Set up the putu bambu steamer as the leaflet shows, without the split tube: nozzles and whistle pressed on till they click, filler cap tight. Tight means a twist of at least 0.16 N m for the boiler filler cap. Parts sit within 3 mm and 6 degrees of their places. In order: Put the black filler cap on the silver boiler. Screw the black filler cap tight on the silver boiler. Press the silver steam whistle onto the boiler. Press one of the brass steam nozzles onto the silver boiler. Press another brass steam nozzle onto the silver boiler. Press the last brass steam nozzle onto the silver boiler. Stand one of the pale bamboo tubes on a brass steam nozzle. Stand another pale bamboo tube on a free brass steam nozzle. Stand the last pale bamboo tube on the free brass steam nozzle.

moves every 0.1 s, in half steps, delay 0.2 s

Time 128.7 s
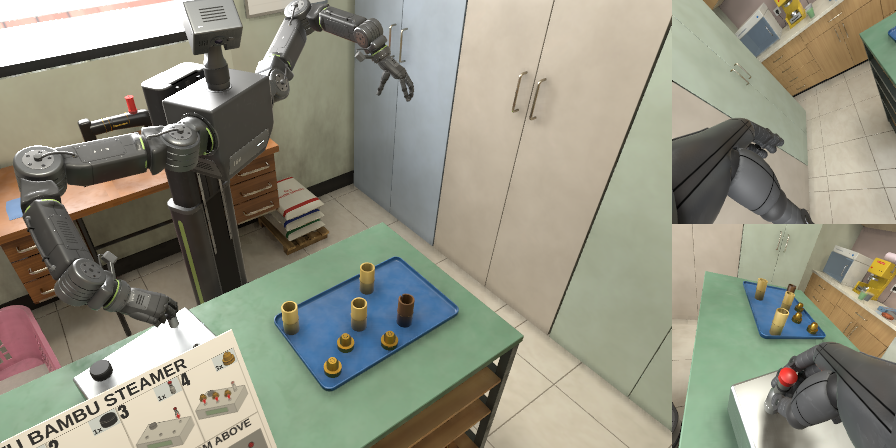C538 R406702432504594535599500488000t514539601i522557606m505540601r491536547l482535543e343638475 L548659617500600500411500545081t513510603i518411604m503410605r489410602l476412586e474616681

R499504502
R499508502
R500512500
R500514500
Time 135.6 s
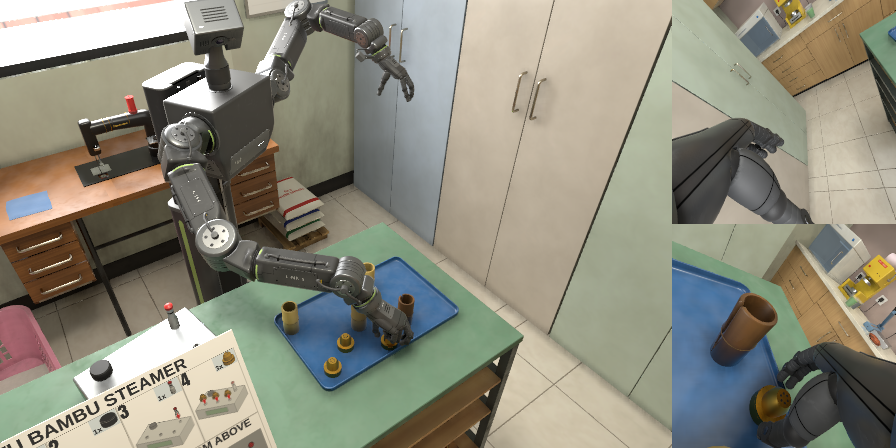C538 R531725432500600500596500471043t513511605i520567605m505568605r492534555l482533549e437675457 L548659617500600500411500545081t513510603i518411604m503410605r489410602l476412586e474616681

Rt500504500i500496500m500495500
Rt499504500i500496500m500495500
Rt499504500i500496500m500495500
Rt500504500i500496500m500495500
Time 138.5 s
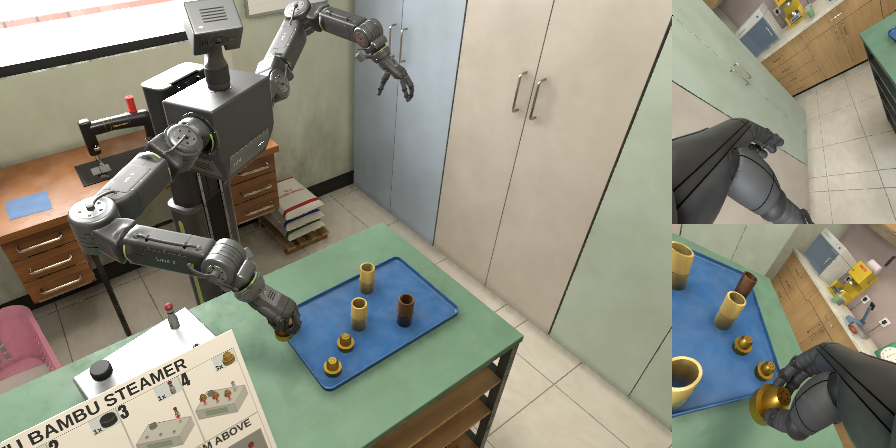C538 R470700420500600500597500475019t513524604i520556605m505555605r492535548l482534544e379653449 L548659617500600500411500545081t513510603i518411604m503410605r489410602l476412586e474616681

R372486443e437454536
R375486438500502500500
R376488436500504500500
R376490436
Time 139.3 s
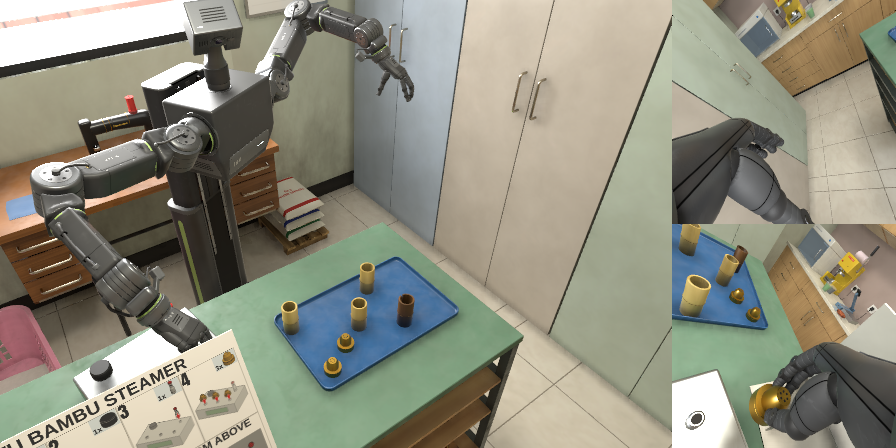C538 R429696401500600500596500473019t513524604i520556605m506555605r492535548l482534544e359639459 L548659617500600500411500545081t513510603i518411604m503410605r489410602l476412586e474616681

R379492438500504500500
R386492441
R406496451
R430502465499502502500
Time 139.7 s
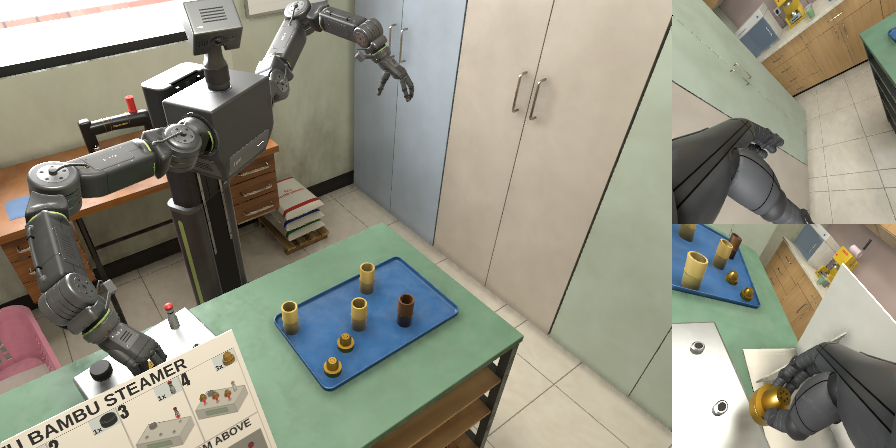C538 R409695390500600500596500472019t513524604i520556605m506555605r492535548l482534544e357639461 L548659617500600500411500545081t513510603i518411604m503410605r489410602l476412586e474616681

R459502480
hold
hold
hold
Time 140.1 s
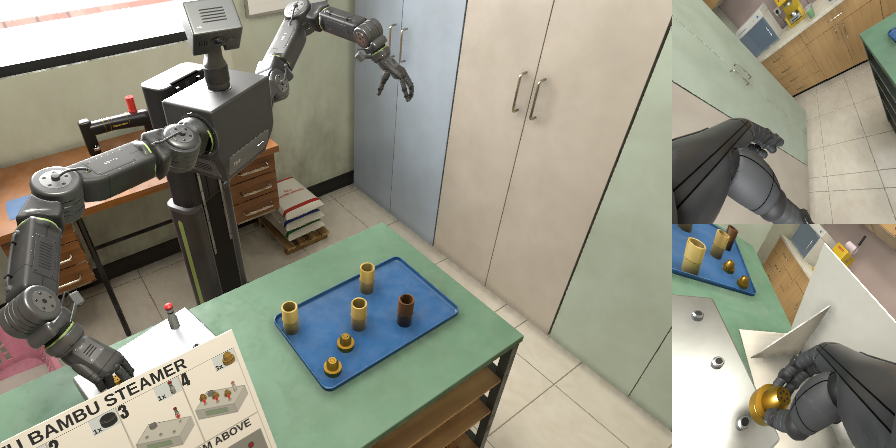C538 R398695385500600500596500471019t513524604i520556605m506555605r492535548l482534544e358642460 L548659616500600500411500545081t513510603i518411604m503410605r489410602l476412586e474616681

hold
hold
hold
R500498504
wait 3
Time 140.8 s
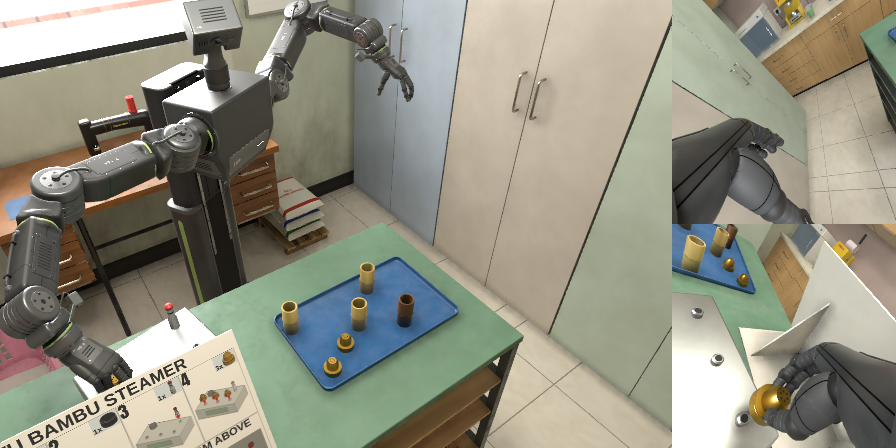C538 R398695384500600500596500471019t513524604i520556605m506555605r492535548l482534544e358642460 L548659617500600500411500545081t513510603i518411604m503410605r489410602l476412586e474616681

R495514506
R488530510
R486544511
R487546509
R492538507
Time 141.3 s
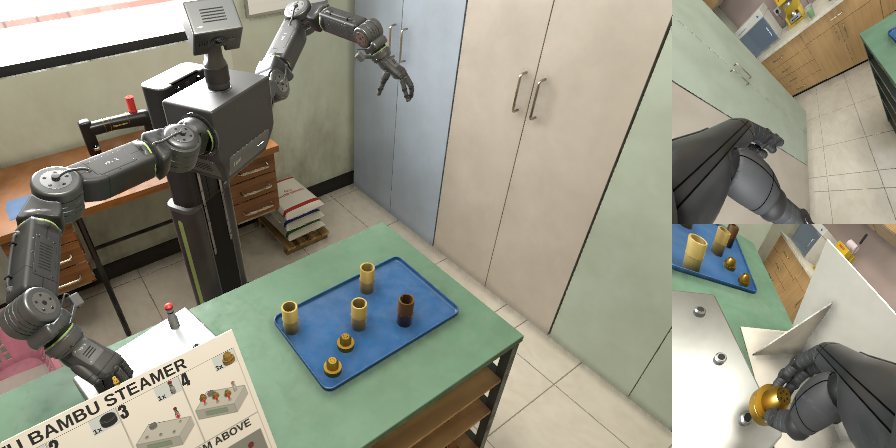C538 R397698385500600500596500471019t513524604i520556605m506555605r492535548l482534544e358642460 L548659617500600500411500545081t513510603i518411604m503410605r489410602l476412586e474616681

R496528504
R498522504
R498520504
R499522502
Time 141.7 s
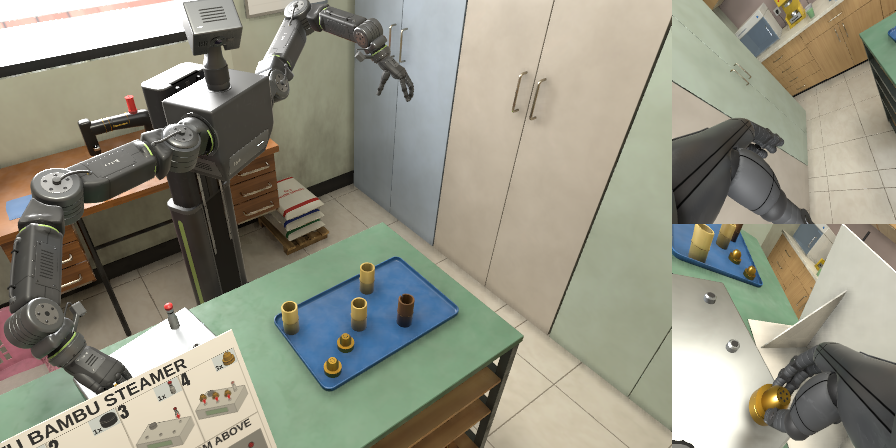C538 R396704386500600500596500471019t513524604i520556605m506555605r492535548l482534544e357643460 L548659617500600500411500545081t513510603i518411604m503410605r489410602l476412586e474616681

R499524502
hold
R500518500
R499514502
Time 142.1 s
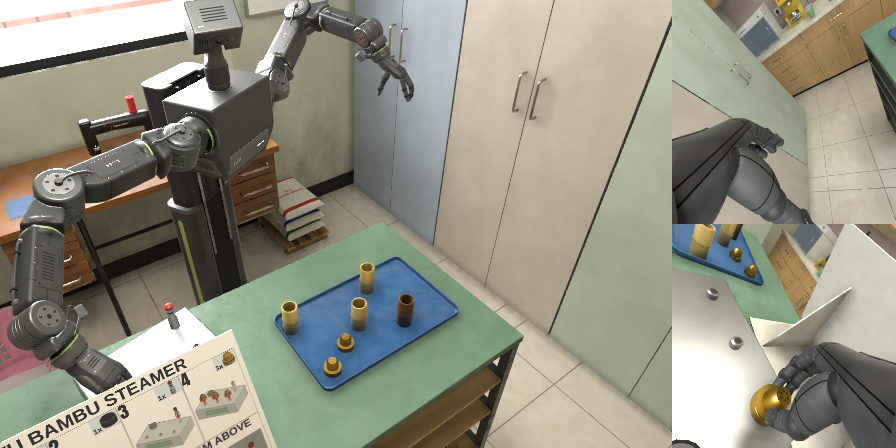C538 R396706386500600500596500470019t512524604i520555605m505555605r492535548l482534544e358644460 L548659617500600500411500545081t513510603i518411604m503410605r489410602l476412586e474616681

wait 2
R499512502t502516496i499492498m500492498
R499508502t501500500i500499500m500499500
R499506502t500499500i500501500m500501500
R499502502t500499500i500502500m500502500
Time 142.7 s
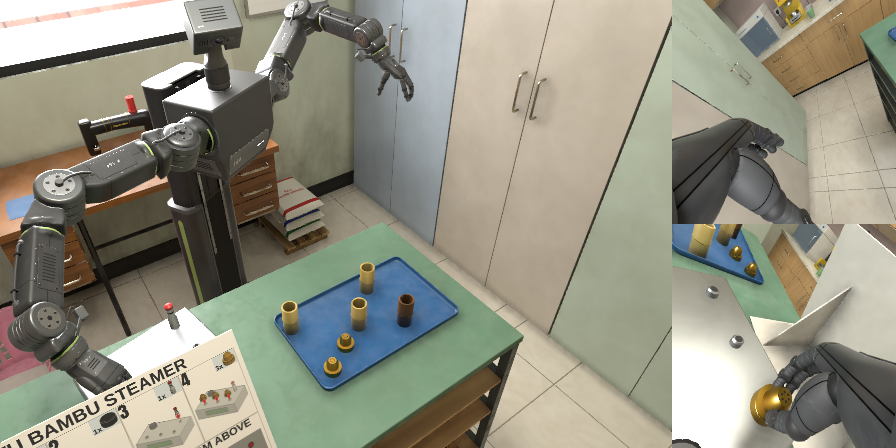C538 R396707386500600499595499470019t512523604i520555605m505555605r492535548l482534544e358644460 L548659617500600500411500545081t513510603i518411604m503410605r489410602l476412586e474616681

R497500501t500499500i500503500m500502500
R499496502t500498499i500504500m500503500
R499494502t501491500i500511501m500510501r500500502l500499502
R499488502t501489500i499516500m500515500r500499505l501498502
R499472502i500510500m500510500l500499504
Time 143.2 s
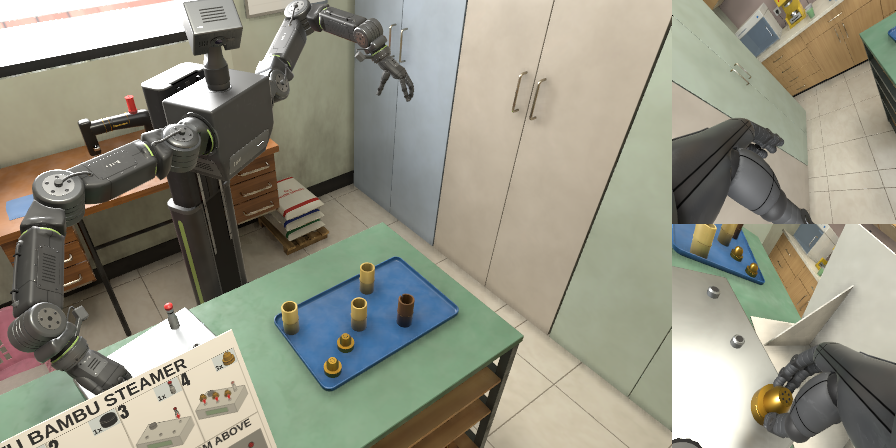C538 R396707386500600500596500471024t511520604i520557604m505557605r492535548l482534544e358644460 L548659617500600500411500545081t513510603i518411604m503410605r489410602l476412586e474616681

R504454504t501496500i500503500m500504500
R530442520r500500502l500500502
R562442537r500500502l500500501
R594458553l500500501
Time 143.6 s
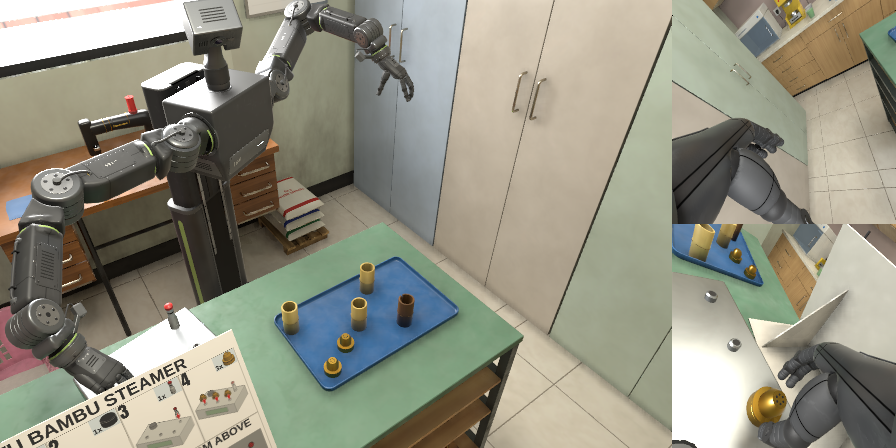C538 R396704386500600500596500471047t512510604i520570605m505570605r492534553l482533547e357643460 L548659617500600500411500545081t513510603i518411604m503410605r489410602l476412586e474616681

R615480566r500500502l500500501
R625498571l501500501
R629508573l501500501
R629512573l500500501
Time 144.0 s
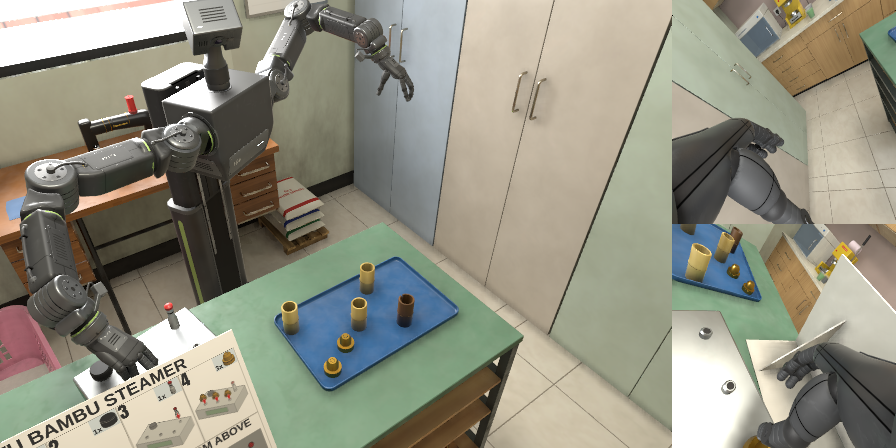C538 R408696393499600500595501470046t513510604i520569605m505569605r492533555l482533548e355638463 L547659617500600500411500545081t513510603i518411604m503410605r489410602l476412586e474616681

R630512571
R631512565l500500501
R633512560
R637514548
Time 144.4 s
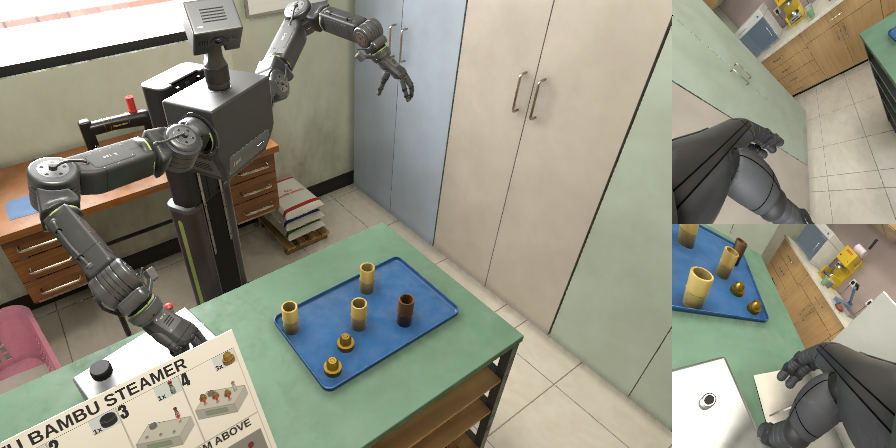C538 R430698404499600500596501470046t513510604i520569605m505569605r492534556l482533550e358637461 L548659617500600500411500545081t513510603i518411604m503410605r489410602l476412586e474616681

R641514539
R644514525
R644514516
R645514510
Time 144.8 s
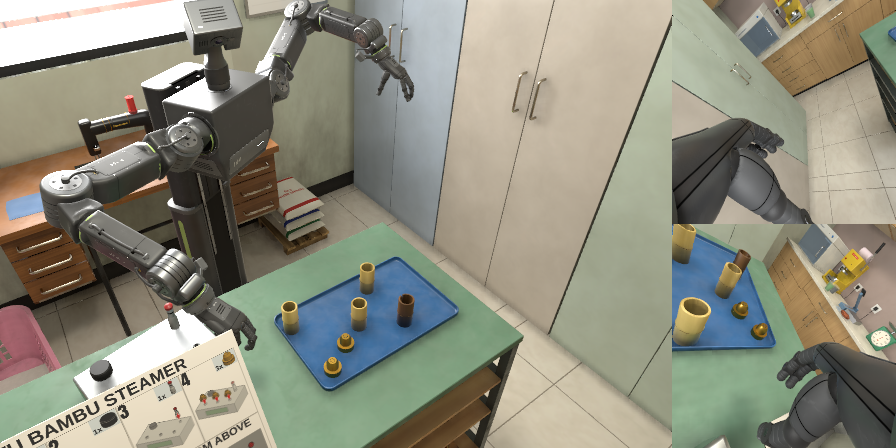C538 R452701412499600500596501471046t513510604i520569605m505569605r492534556l482533550e367643454 L548659617500600500411500545081t513510603i518411604m503410605r489410602l476412586e474616681

R643512509
R641512508
R635514507
R615514506
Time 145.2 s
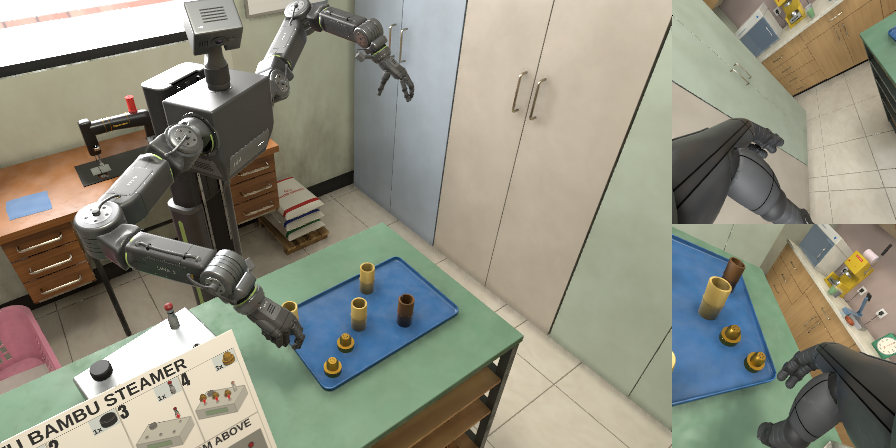C538 R475703414500600501596501470046t513510604i520569605m505569605r492534556l482533550e384657447 L548659617500600500411500545081t513510603i518411604m503410605r489410602l476412586e474616681

R587516505
R549510504
R521506502
hold
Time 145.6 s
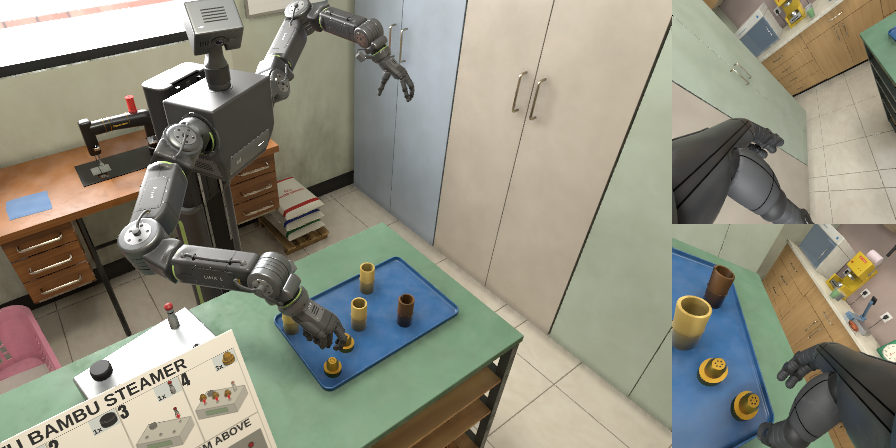C538 R495706414500600501595501470046t513510604i520569605m505569605r492534556l482533550e403666446 L548659617500600500411500545081t513510603i518411604m503410605r489410602l476412586e474616681

hold
hold
hold
hold
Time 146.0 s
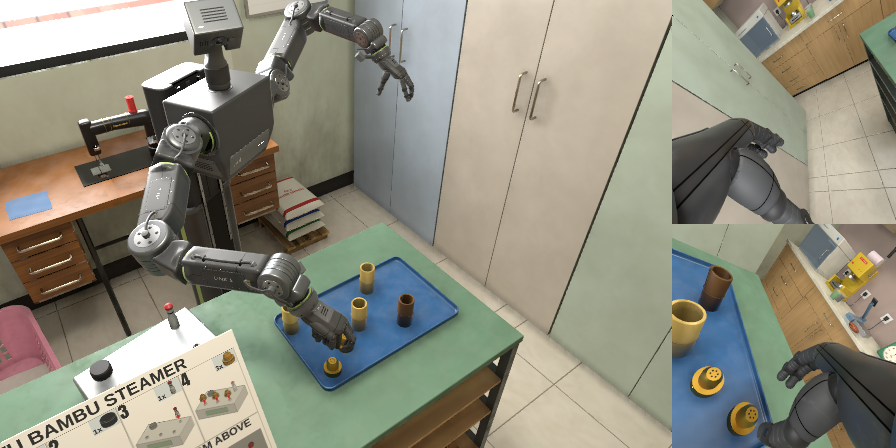C538 R498707415500600500595500470046t513510604i520569605m505569605r492534556l482533550e406667447 L548659617500600500411500545081t513510603i518411604m503410605r489410602l476412586e474616681

hold
R496498500
hold
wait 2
R498520499
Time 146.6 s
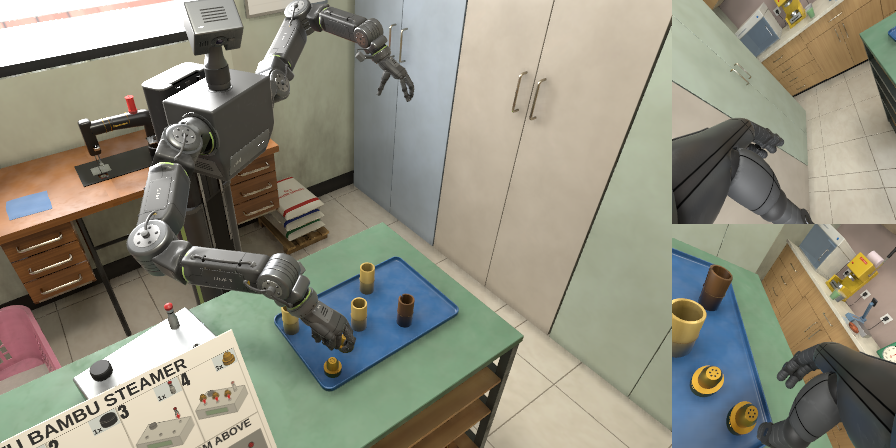C538 R498707414500600500595500470046t513510604i520569605m505569605r492534556l482533550e406667447 L548659617500600500411500545081t513510603i518411604m503410605r489410602l476412586e474616681

R498542499e501508503
R498570499
R498584499
R498580499
R497564501
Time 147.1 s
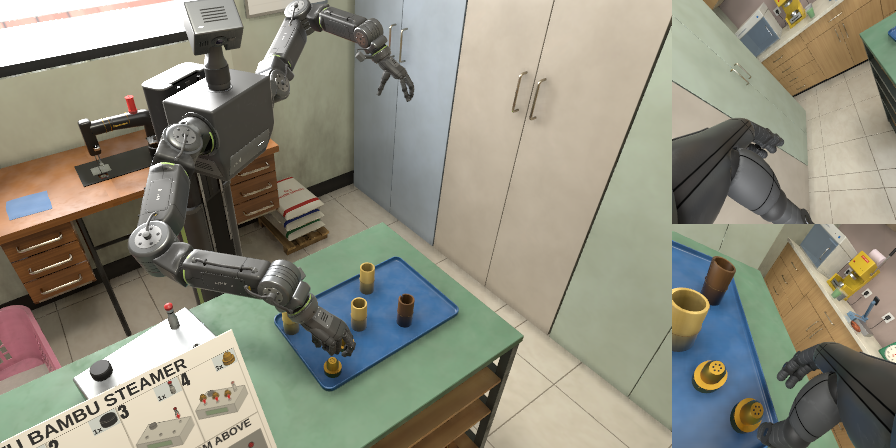C538 R498712414500600500596500470046t513510604i520569605m505569605r492534556l482533550e406668447 L548659617500600500411500545081t513510603i518411604m503410605r489410602l476412586e474616681

R499540502
R499518502
hold
hold
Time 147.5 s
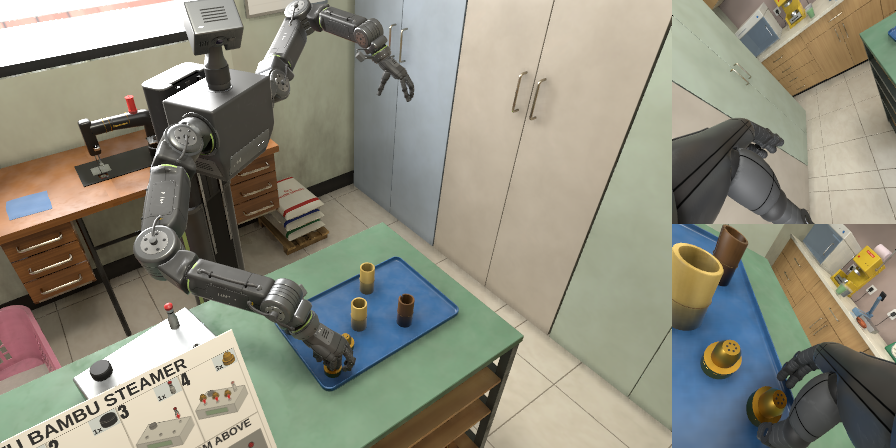C538 R498723414500600500596500470046t513510604i520569605m505569605r492534556l482533550e407672448 L548659617500600500411500545081t513510603i518411604m503410605r489410602l476412586e474616681

hold
Rt500505500i500495500m500495500
hold
Rt500505500i500495500m500495500
Rt500504500i500495500m500495500
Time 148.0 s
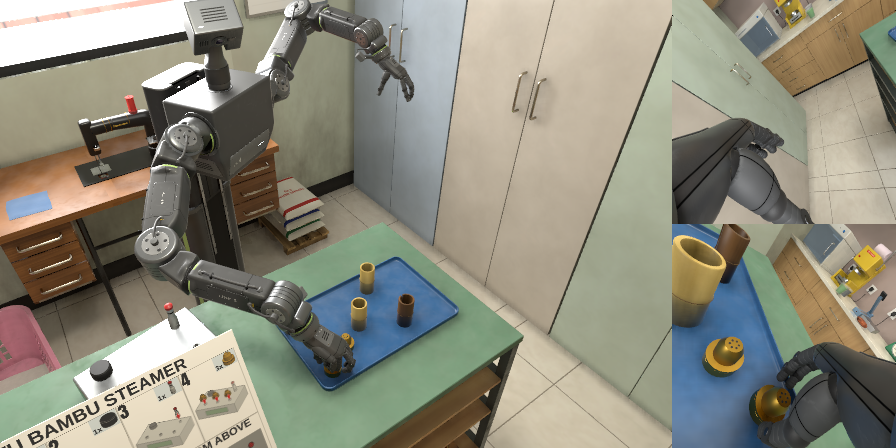C538 R498725414500600500596500470045t513510604i520568605m505568605r492534556l482533550e407673448 L548659617500600500411500545081t513510603i518411604m503410605r489410602l476412586e474616681

Rt500504500i500495500m500495500
Ri500495500m500495500
Rt500504500i500495500m500495500
Ri500495500m500495500
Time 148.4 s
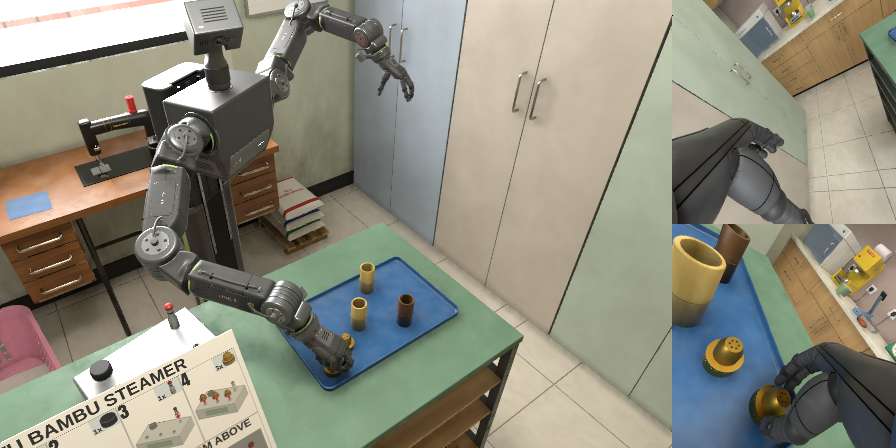C538 R498725414500600500596500470031t513517604i520560605m505561605r492534556l482533550e407673448 L548659617500600500411500545081t513510603i518411604m503410605r489410602l476412586e474616681

Rt500504500i500495500m500495500
Rt499504500i500495500m500495500
Rt499499500i499500500m500495500
Rt501511498i499495499m500495498r500500499l500500499
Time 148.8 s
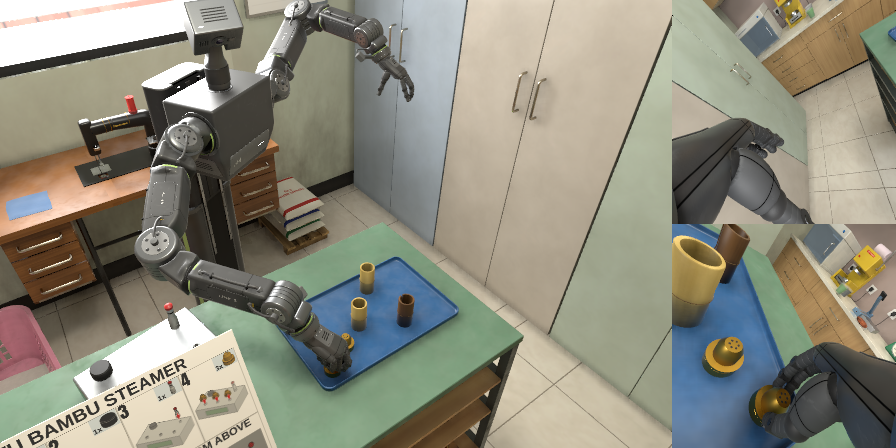C538 R498725414500600500596500470023t513519604i520556605m505556605r492534556l482533550e407673448 L548659617500600500411500545081t513510603i518411604m503410605r489410602l476412586e474616681

Rt502523492i498489496m499491495r500500498l500500498
Rt503529490i498487495m499489494r500500497l501500498
R495490502t503527490i498487495l501500498
R490472502t503528490i498485495m500487495r500500498l501500498
R470456501t503528489m500486494r500500498
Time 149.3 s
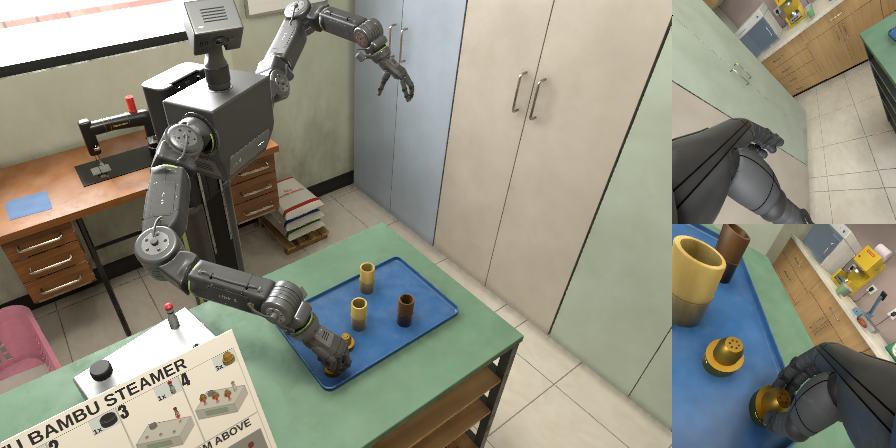C538 R498725414500600500596500470019t513522604i520554605m505553605r492534554l482533549e407673448 L548659617500600500411500545081t513510603i518411604m503410605r489410602l476412586e474616681

R439444501i498484495r500500498l500500498
R408442501t503530487i498483494m500485493r500500498l500500498
R386442501t503531487r500500498
R375444500r500500498l500501498
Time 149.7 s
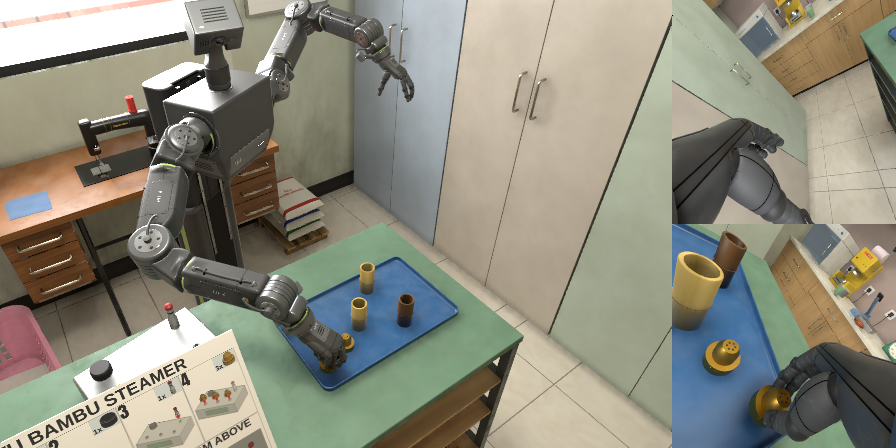C538 R496721414500600500595500470019t513522604i519554605m505553605r492533552l483533547e403670447 L548659617500600500411500545081t513510603i518411604m503410605r489410602l476412586e474616681

R370448500r500501498
R371450498
R370452496
R368456490
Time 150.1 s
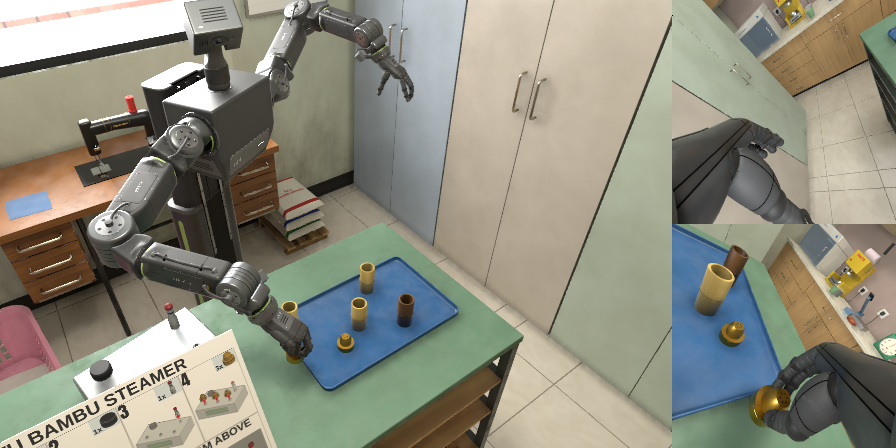C538 R476711414500600499595499470019t513522604i520554605m506554605r492533549l482533544e384659448 L548659617500600500411500545081t513510603i518411604m503410605r489410602l476412586e474616681

R368458483t504531487r499501499l500501499e419410542
R368462474e429426545
R369464466
R370468460
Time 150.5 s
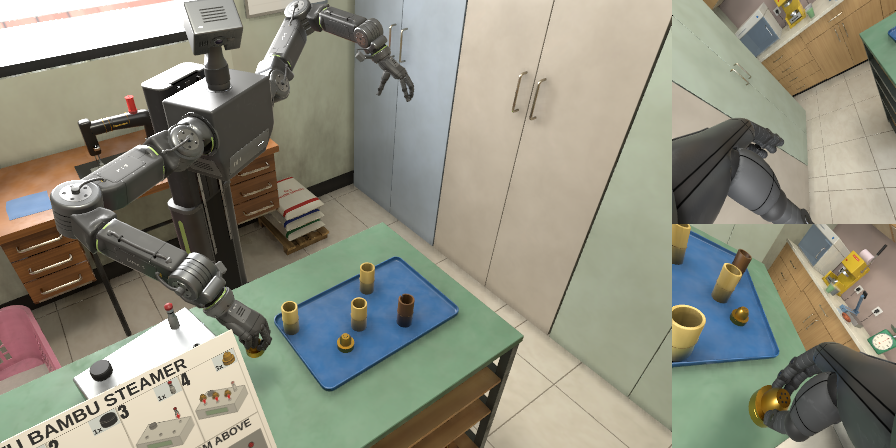C538 R458704413500600499596500471019t512522604i520554605m506554605r492534548l482534544e369643453 L548659617500600500411500545081t513510603i518411604m503410605r489410602l476412586e474616681

R372472456
R373474455
R376476456
R390480461
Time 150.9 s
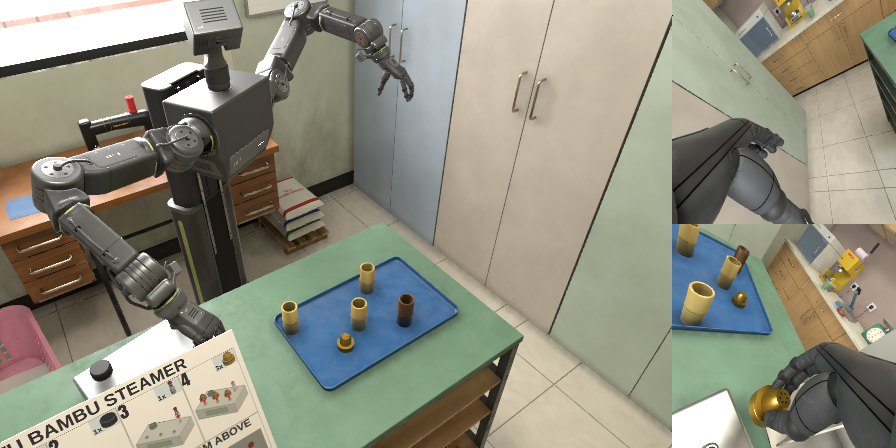C538 R434699407500600500596500471019t512522604i520554605m506554605r491535548l482535543e359635460 L548659617500600500411500545081t513510603i518411604m503410605r489410602l476412586e474616681

R412488470500500500500
R440494481
R469498491
hold
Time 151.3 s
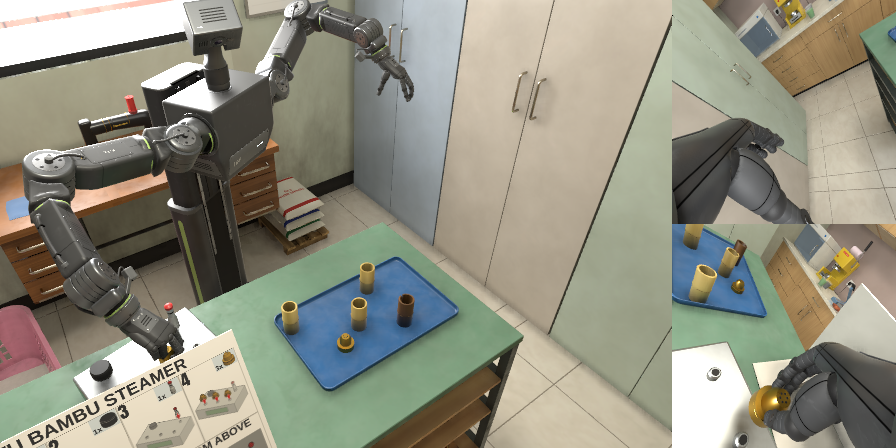C538 R418696401500600500596500471019t512522604i520554605m506554605r491535548l482535543e354634465 L548659617500600500411500545081t513510603i518411604m503410605r489410602l476412586e474616681

hold
hold
hold
hold
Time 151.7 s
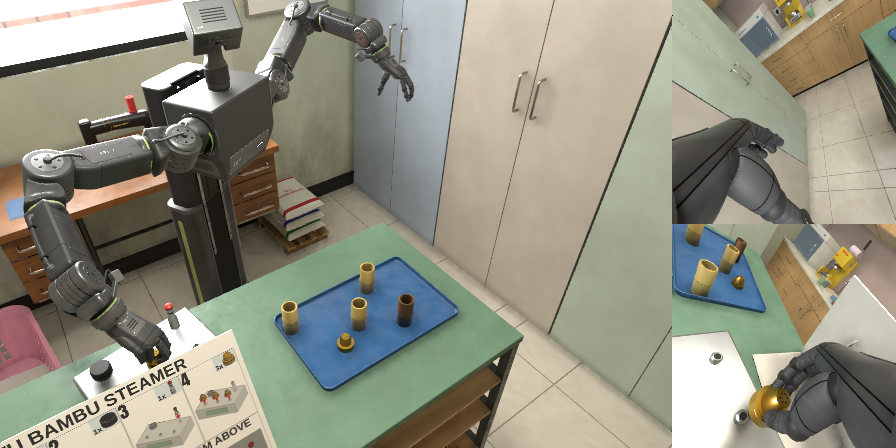C538 R412695399500600500596500471019t512522604i520554605m506554605r491535548l482535543e353635465 L548659617500600500411500545081t513510603i518411604m503410605r489410602l476412586e474616681

Rt505531487m498484492r500501499
R501498503
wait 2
R496514509m501487494
R493530514
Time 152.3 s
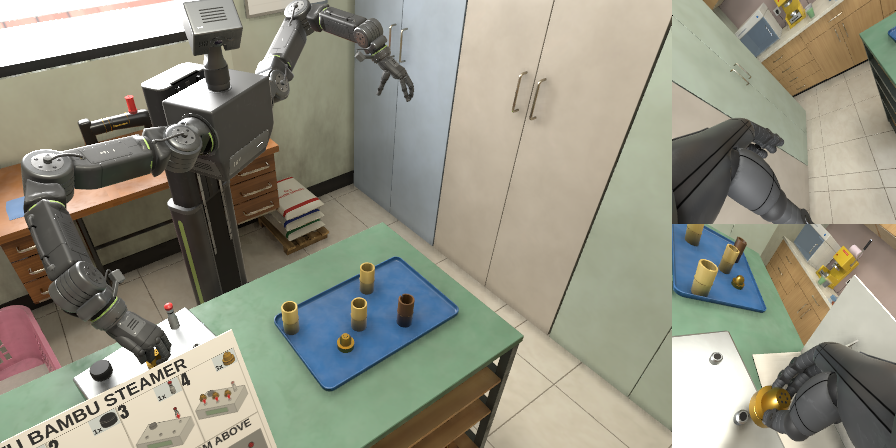C538 R412696399500600500596500471018t514522604i520554605m503552605r491536547l482535543e353635465 L548659617500600500411500545081t513510603i518411604m503410605r489410602l476412586e474616681

R490544515
R491546513
R494538508
R497530505
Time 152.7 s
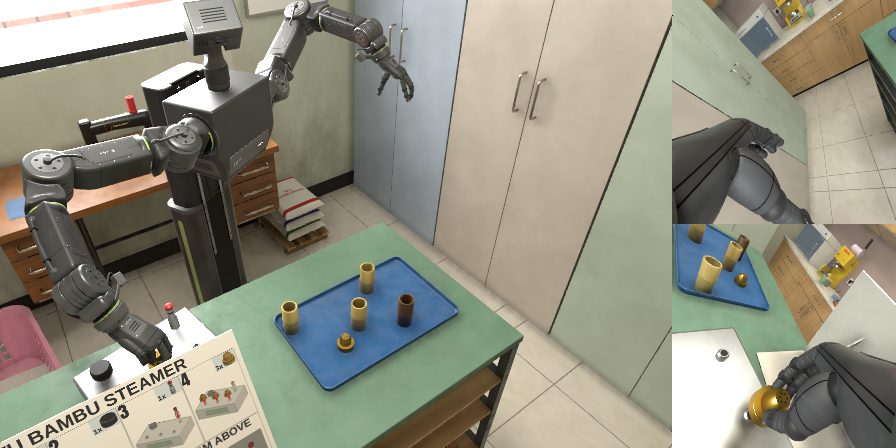C538 R412699400500600500596500471018t514522604i520554605m504552605r491536547l482535543e352635466 L548659617500600500411500545081t513510603i518411604m503410605r489410602l476412586e474616681

R498522504
R501520503t502531487
R501522503
R499526502
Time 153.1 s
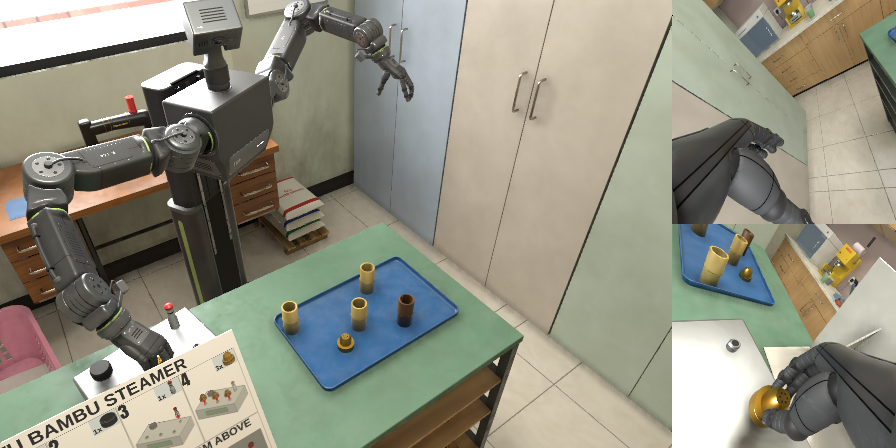C538 R411705401500600500596500471018t514522604i520554605m504552605r491536547l482535543e352637465 L548659617500600500411500545081t513510603i518411604m503410605r489410602l476412586e474616681

hold
R500518500
hold
hold
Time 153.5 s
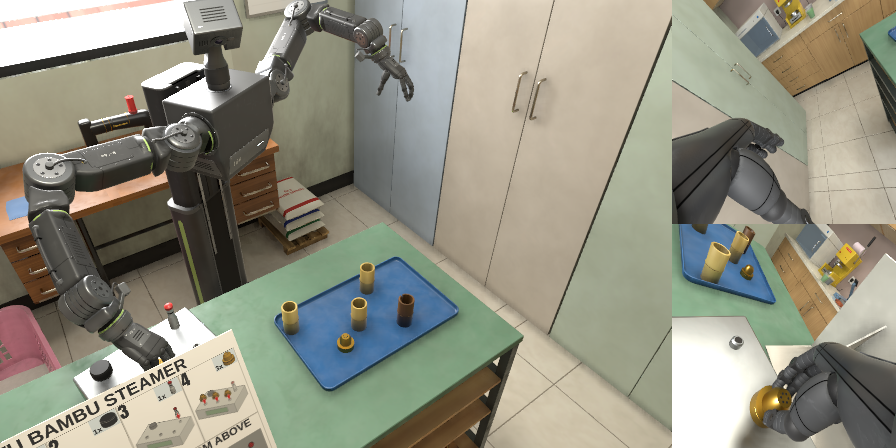C538 R411707401500600499596499470018t513522604i520554605m504553605r491536547l482535543e353637465 L548659617500600500411500545081t513510603i518411604m503410605r489410602l476412586e474616681

R500512500t501517495i499492497m501493497
R500510500t500501500i500500501m500499500
R500506500t500499500i500501500m500501500
R499504502t500499500i500502500m499502500
R499502502t500499500i500503500m500502500
R499498502t500499499i500504500m500503500
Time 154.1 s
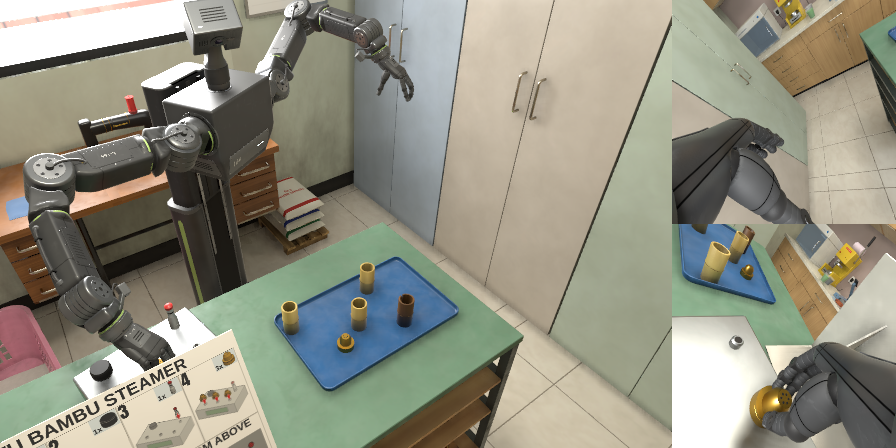C538 R411707401500600499596499470021t513520605i520554605m504553605r491536547l482535543e353637465 L548659617500600500411500545081t513510603i518411604m503410605r489410602l476412586e474616681

R499496502t500493499i500511500m500510500r500500502l500500502
R500490500t500489500i500517500m501513500r500499503l500499503
R499474502t500492500i500513500r500498506l500499505
R503456504i500505500l500499504
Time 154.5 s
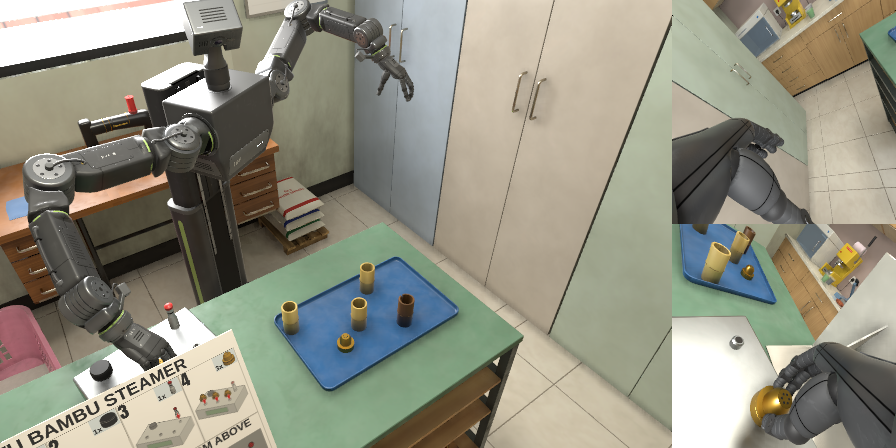C538 R411707401500600500596500471028t513517604i519558605m504558605r492536547l482535543e353637465 L548659617500600500411500545081t513510603i518411604m503410605r489410602l476412586e474616681

R526442511m501502500r500500503
R555438520r500500502
R588452530r500500502l500500501
R610472539
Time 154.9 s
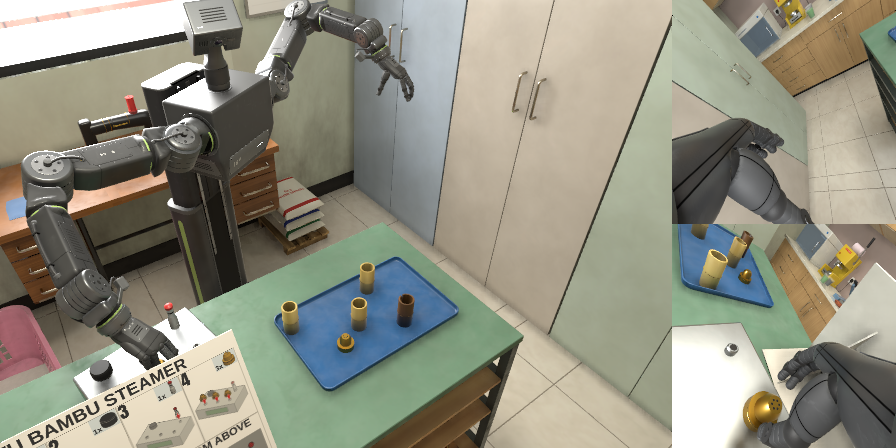C538 R411703401500600500596500471047t513510604i519570605m505568605r492534553l482533548e352635466 L548659617500600500411500545081t513510603i518411604m503410605r489410602l476412586e474616681

R624492544
R628502544r500500501l501500501
R630508544
R629510546
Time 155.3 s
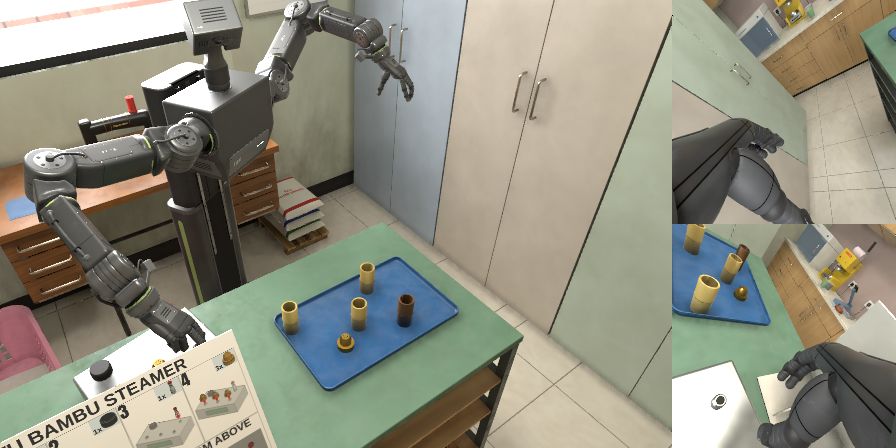C538 R428696407499600500596500470047t513509604i519569605m505568605r492534555l482533549e356633463 L548659617500600500411500545081t513510603i518411604m503410605r489410602l476412586e474616681

R629512546
R628512544
R628514544
R628514544
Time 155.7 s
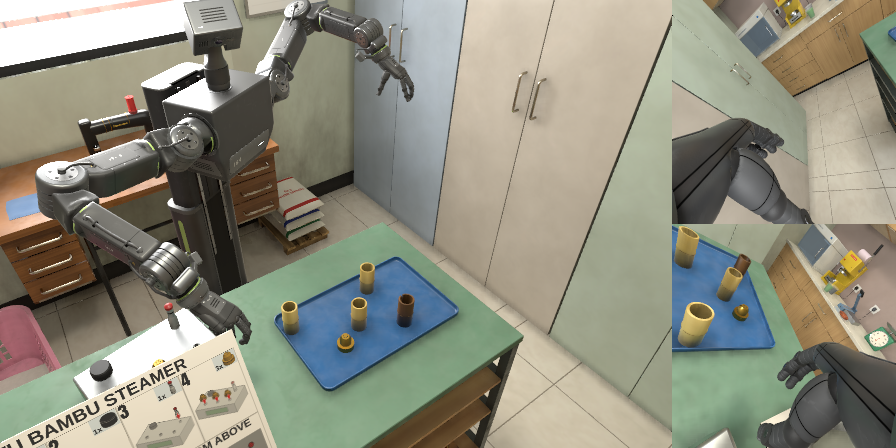C538 R446697413499600500596501471047t513509604i519569605m505568605r492534555l482533550e365638456 L548659617500600500411500545081t513510603i518411604m503410605r489410602l476412586e474616681

R629516542
R629516542
R629518542
R626518543
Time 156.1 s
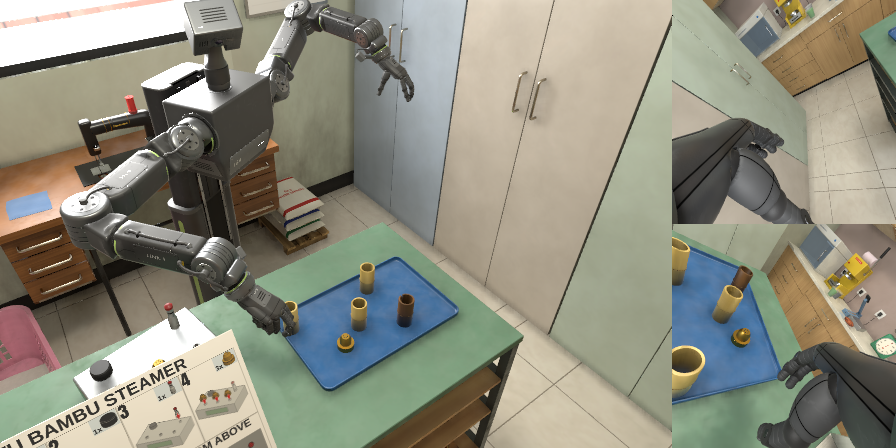C538 R470700420500600500596500471047t513509604i519569605m505568605r492534555l482533550e377653449 L548659617500600500411500545081t513510603i518411604m503410605r489410602l476412586e474616681

R624518542
R618518541
R598518533498498499500
R572518527
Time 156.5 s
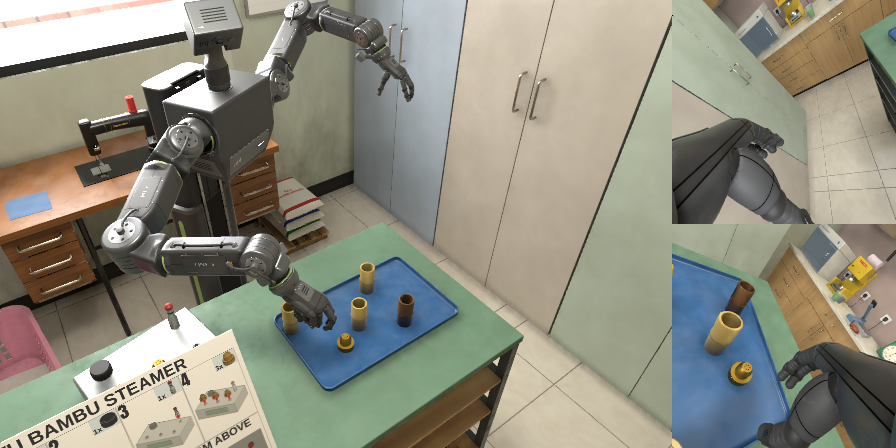C538 R491703426500600500595500470047t513509604i519569605m505568605r492534555l482533550e396667447 L548659617500600500411500545081t513510603i518411604m503410605r489410602l476412586e474616681

R541514516
hold
hold
hold
